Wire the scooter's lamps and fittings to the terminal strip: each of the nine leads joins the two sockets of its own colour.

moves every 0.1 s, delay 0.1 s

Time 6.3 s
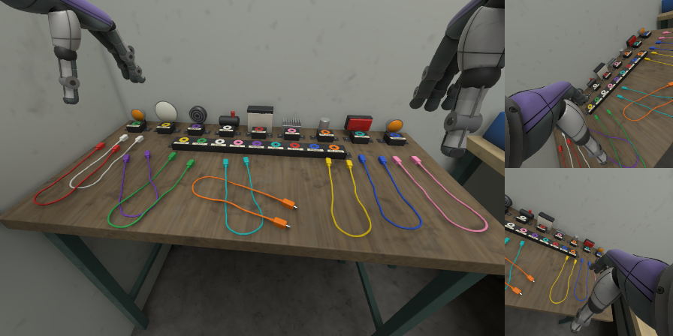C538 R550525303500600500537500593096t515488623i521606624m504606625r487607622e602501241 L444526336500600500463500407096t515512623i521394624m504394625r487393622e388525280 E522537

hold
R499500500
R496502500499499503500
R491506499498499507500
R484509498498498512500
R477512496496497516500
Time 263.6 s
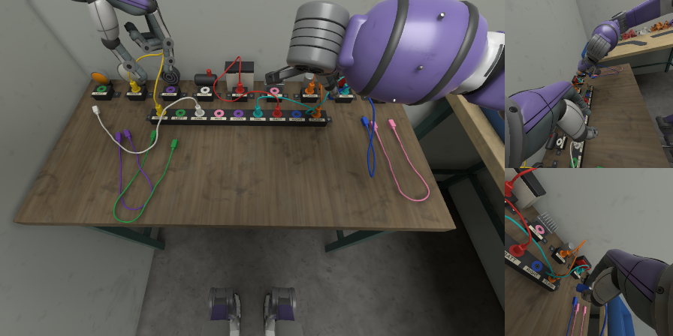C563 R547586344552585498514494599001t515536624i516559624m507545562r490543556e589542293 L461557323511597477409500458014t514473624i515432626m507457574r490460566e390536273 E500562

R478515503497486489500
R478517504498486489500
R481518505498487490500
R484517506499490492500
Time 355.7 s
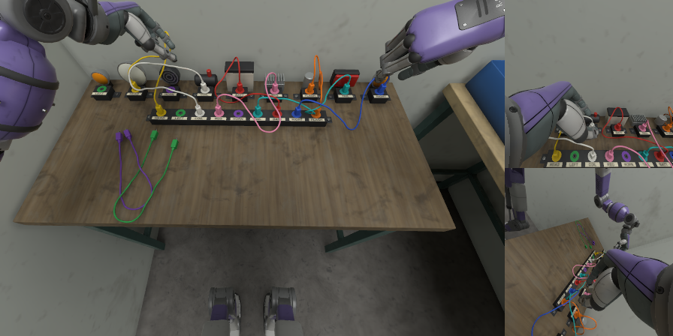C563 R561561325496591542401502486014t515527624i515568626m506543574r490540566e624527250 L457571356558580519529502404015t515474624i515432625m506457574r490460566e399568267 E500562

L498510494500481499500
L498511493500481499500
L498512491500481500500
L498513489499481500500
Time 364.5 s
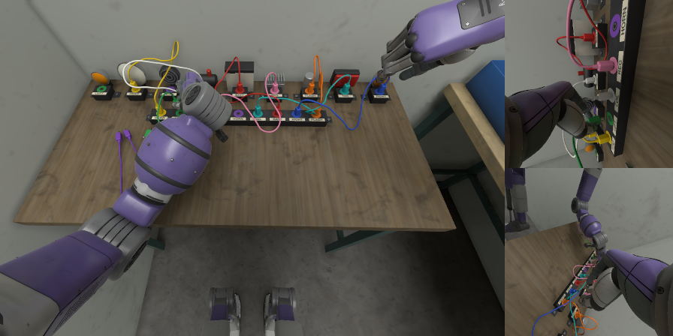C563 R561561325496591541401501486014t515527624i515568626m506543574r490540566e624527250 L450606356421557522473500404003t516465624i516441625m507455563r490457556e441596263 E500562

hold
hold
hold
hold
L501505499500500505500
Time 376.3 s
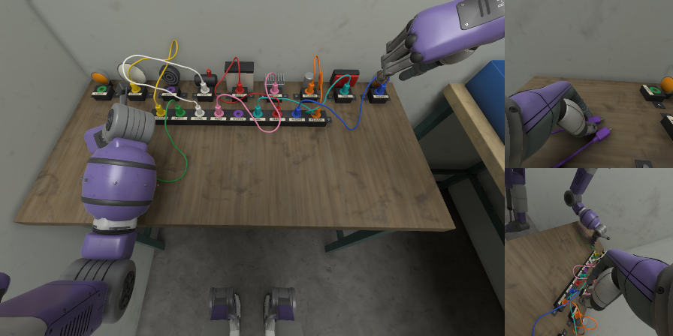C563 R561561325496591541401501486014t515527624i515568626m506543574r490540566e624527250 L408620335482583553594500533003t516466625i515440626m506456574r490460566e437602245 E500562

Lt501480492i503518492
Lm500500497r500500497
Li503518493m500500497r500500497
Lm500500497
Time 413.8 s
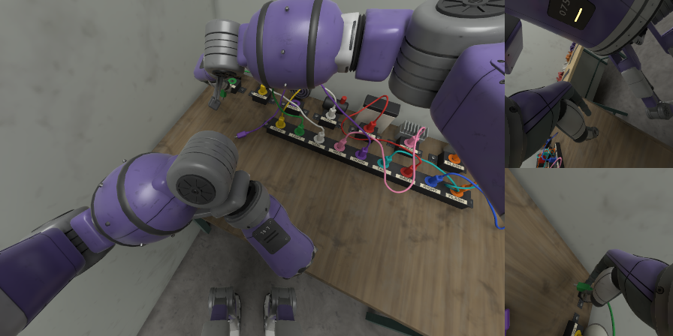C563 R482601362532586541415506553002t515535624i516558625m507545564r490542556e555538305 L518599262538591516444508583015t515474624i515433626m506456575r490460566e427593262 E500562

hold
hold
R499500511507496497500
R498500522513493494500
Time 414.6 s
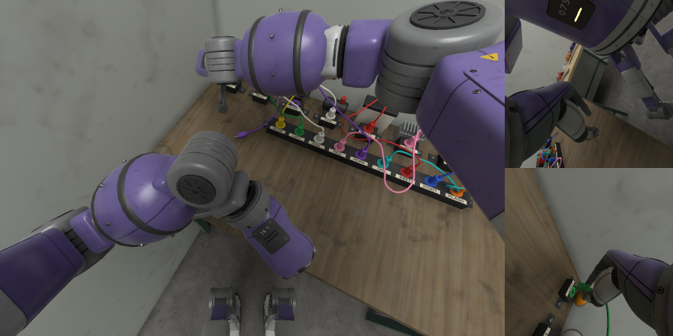C563 R482600376535569564411503546002t515535624i516558625m507545563r490543556e551541305 L518600262538591516444508583015t515474624i515433626m506456575r490460566e427593262 E500562

R507515530512499496500e485515497
R506517522506499498500
R503511512
R501505504
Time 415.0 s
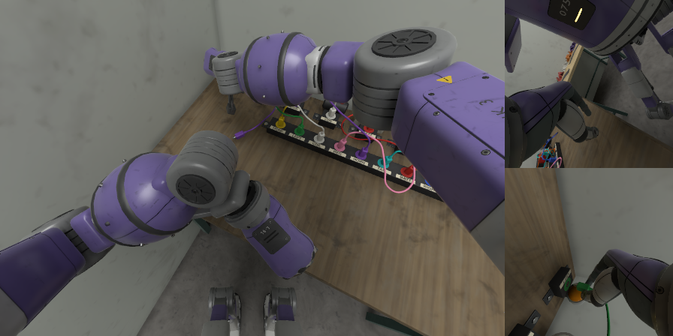C563 R484606388537557574411501545002t515535624i516559625m507545563r490543555e545547303 L518599262538591516444508583015t515474624i515433626m506456575r490460566e427593262 E500562

hold
hold
hold
R500503500500500498500
R499507499500500496500
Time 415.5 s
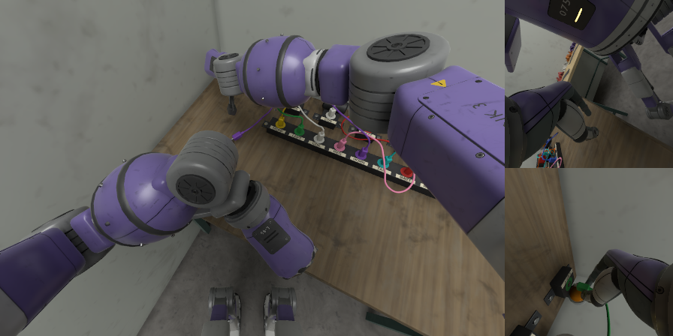C563 R484606389537556574410500545002t515535624i516559625m507545563r490543555e544548303 L518599262538591516444508583015t515474624i515433626m506456575r490460566e427593262 E500562

R499508499
R500506500
R501505500500500503500
R501505500499500505500
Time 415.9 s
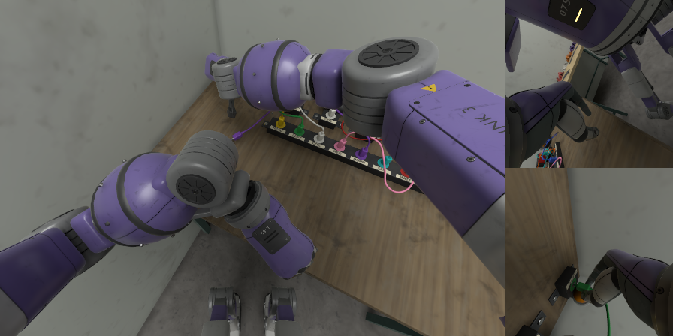C563 R484609389539555574411503545002t515535624i516559625m507545563r490543555e542549302 L518599262538591516444508583015t515474624i515433626m506456575r490460566e427593262 E500562

R501504500499500504500
hold
hold
R501503499
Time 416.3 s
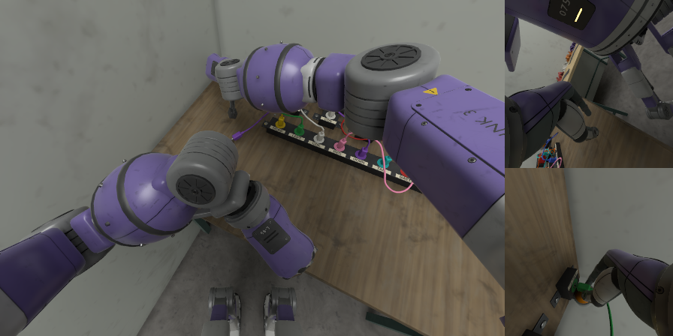C563 R484609389536557574410499545001t514535624i516559625m507545563r490543555e543550302 L518599262538591516444508583015t515474624i515433626m506456575r490460566e427593262 E500562

hold
hold
Rt505518493
hold
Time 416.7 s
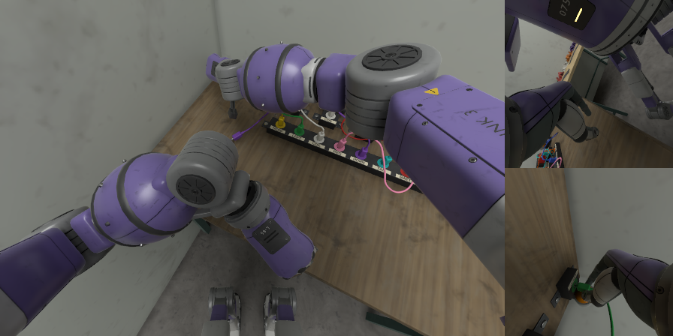C563 R484609389536557574410499544001t514536624i516559625m507545563r490543555e543550302 L518599262538591516444508583015t515474624i515433626m506456575r490460566e427593262 E500562

Rt505522491i504479491r500500501
R501505500499500502500t507533484i507468483
R501507499499500504500t507534482i507466481
R503509499499500505500t507534482
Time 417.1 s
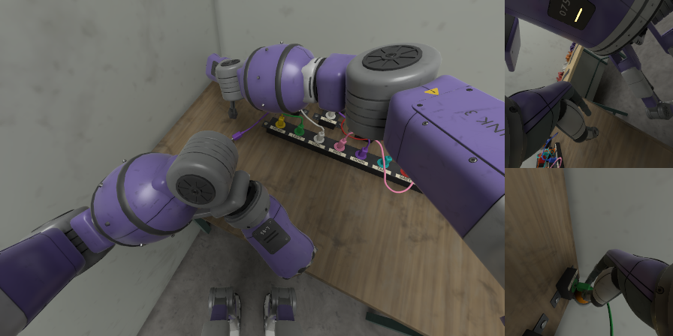C563 R484610389535557574410498544001t515536623i517559625m507545563r490543556e544551302 L518599262538591516444508583015t515474624i515433626m506456575r490460566e427593262 E500562

R503510499498500505500
R503511498498500505500
R504512498498500505500
R505513498498500505500
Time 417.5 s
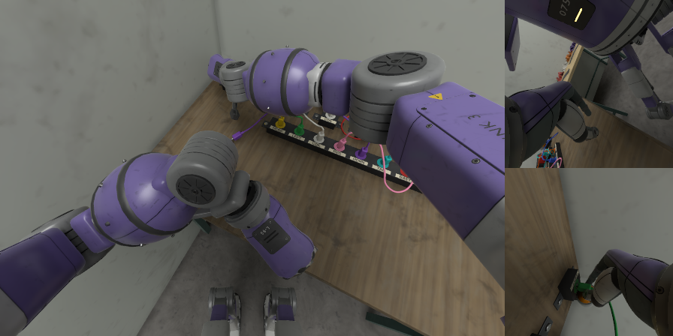C562 R485611389531560574411492544000t513537623i516559625m507545563r490543556e546552302 L518599262538591516444508583015t515474624i515433626m506456575r490460566e427593263 E500562

R506515498498500505500t507533483r500500499
hold
R505511499498501501500
hold
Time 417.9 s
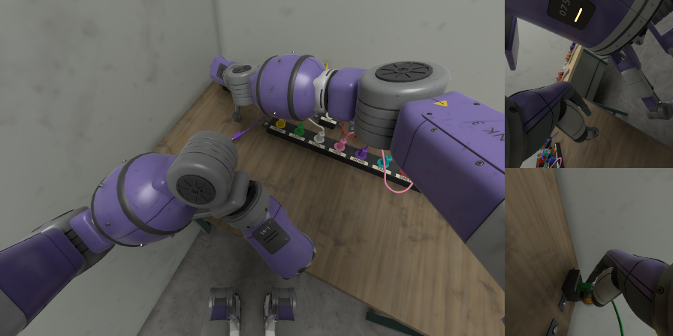C562 R485612388527563573411486544000t511540622i515561625m507545563r490543556e549555301 L518599262538591516444508583015t515474624i515433626m506456575r490460566e427593263 E500562

hold
hold
R502504499
R500500500t507523490i506470487
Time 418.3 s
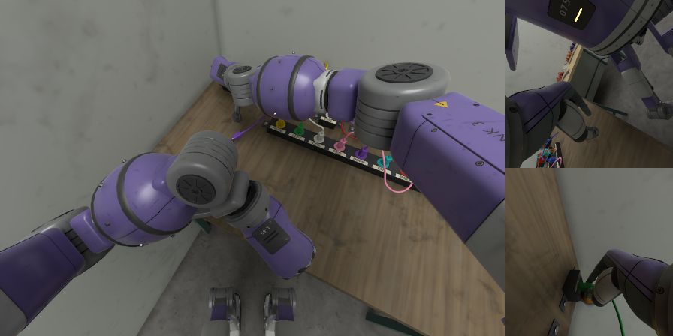C562 R485612388526563573412486544000t510541622i515562625m507545563r490543555e549555301 L518599262538591516444508583015t515474624i515433626m506456575r490460566e427593263 E500562

R500500500t502508497i502489497
Rt499500500i500501500
Rt499500500i500502500
Rt500499500i500502500
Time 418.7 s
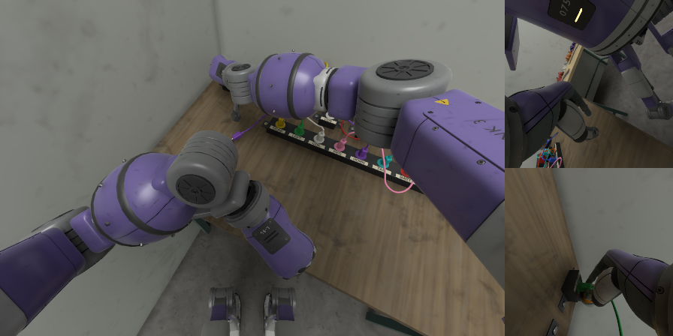C563 R485612388527564572412486545000t511539622i515563626m507545563r490543555e549554301 L518599262538591516444508583015t515474624i515433626m506456575r490460566e427593262 E500562

Rt500498499
Rt500497499i500502499
hold
R500498500t501497501i500503500m500500501r500500501
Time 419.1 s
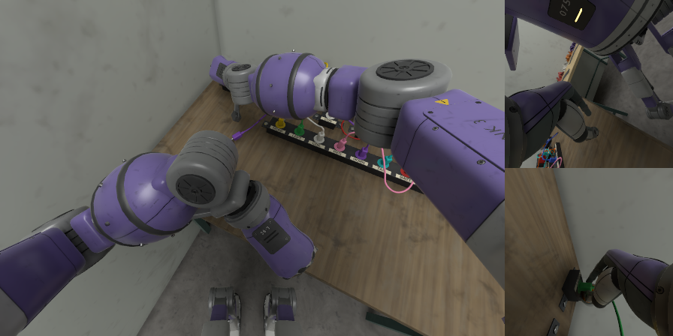C563 R485612388527564572412487545004t510537622i515566626m507545563r490543555e549554301 L518599262538591516444508583015t515474624i515433626m506456575r490460566e427593262 E500562

R498487496t503493502m500499505r500498505e505488504
R497475491t503492502i500500501m500498507r500499505
R497463485499500500500t503494502i500499500m500498507r500499505
R499457481497501501500t502496501m499500506r500499505
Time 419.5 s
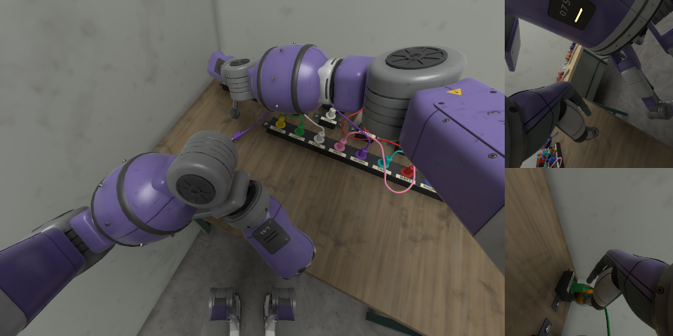C563 R484606386527564572412487545011t513530623i515569626m507544567r490542559e551550302 L518599262538591516444508583015t515474624i515433626m506456575r490460566e427593262 E500562

R500453478493502504500r500499505e520466505
R502456477489504507500m500500502r500499504e519465503
R504463477486505509500m500500502
R505472478484505510500
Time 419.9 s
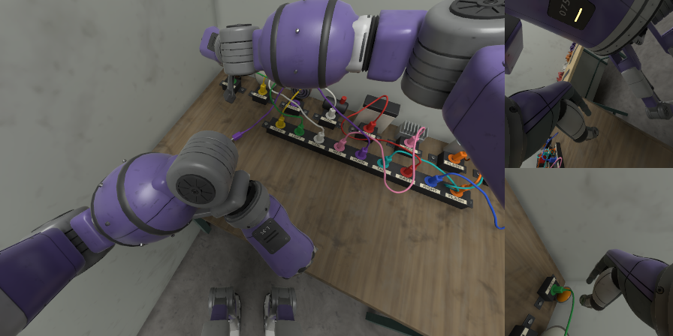C563 R485588377525571566414486549014t514527624i515568626m506543573r490541565e560537305 L518599262538591516444508583015t515474624i515433626m506456575r490460566e427593262 E500562

R507480480484505510500m500501501
R507486482484505510500
R508489483484505511500
R508494484485504511500
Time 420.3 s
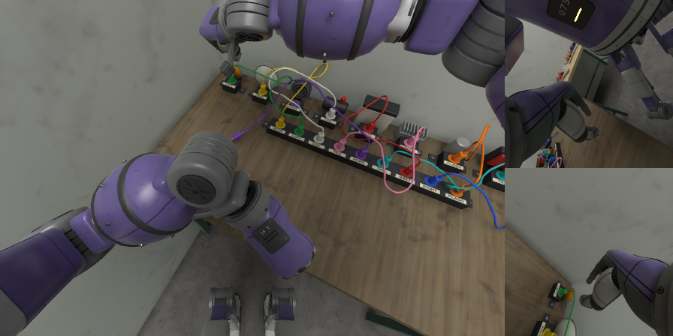C563 R487579368518587546420486558014t515527624i515568626m506543574r490540566e567530304 L518600262538591516444508583015t515474624i515433626m506456575r490460566e427593262 E500562

R508497485485504511500
R508500485485504511500
R509503485485504511500e516502495
R509506486485504511500
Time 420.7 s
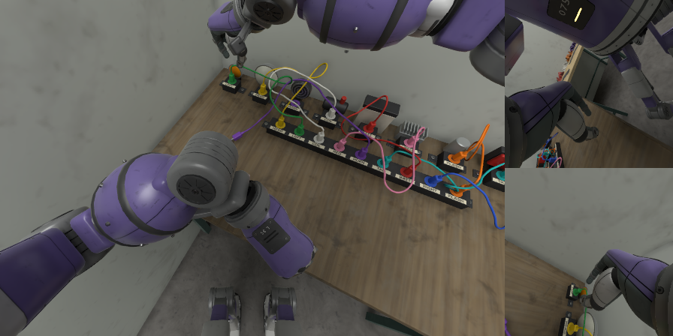C563 R490578360505597525426487566014t515527624i515568626m506544574r490540566e574530302 L518600262538591516444508583015t515474624i515433626m506456575r490460566e427593262 E500562

R509507487485504511500
R509510487485504512500
R509513487486504511500
R509516487486504512500
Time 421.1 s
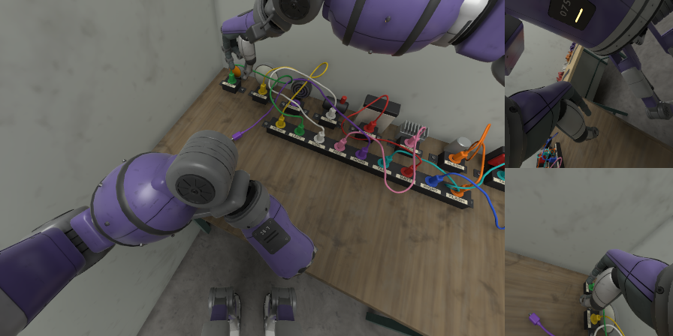C563 R493581353489599503432490572014t515527624i515568626m506544574r490540566e581533299 L518599262538591516444508583015t515474624i515433626m506456575r490460566e427593262 E500562

R509518487486504512500
R508521487486504512500
R508526487486504512500
R507532488487504512500e510522488
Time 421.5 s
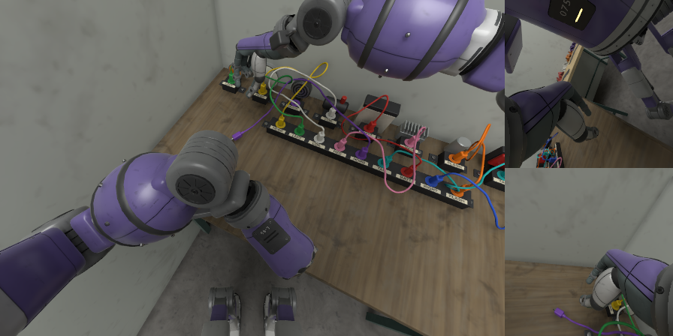C563 R496588347472595484438495578014t515527624i515568626m506544574r490540566e588541294 L518599262538591516444508583015t515474624i515433626m506456575r490460566e427593262 E500562

R506538489488504511500
R504543489490503508500
R502541492494502505500
R500533495
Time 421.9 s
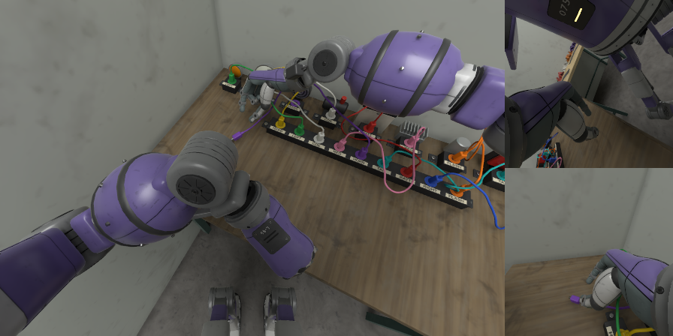C563 R498604341456585470443500582014t515527624i515568626m506544574r490540566e591552289 L518599262538591516444508583015t515474624i515433626m506456575r490460566e427593262 E500562

R499519498
hold
R500501500
hold
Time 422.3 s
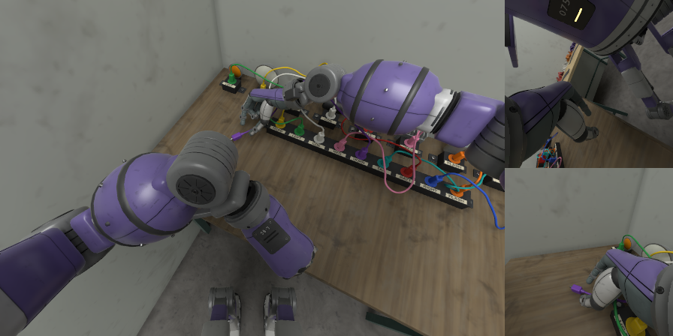C563 R498613340454583469443500582014t515527624i515568626m506544574r490540566e589557288 L518599262538591516444508583015t515474624i515433626m506456575r490460566e427593262 E500562

hold
hold
R498501500501503498500
R496503499502505497500
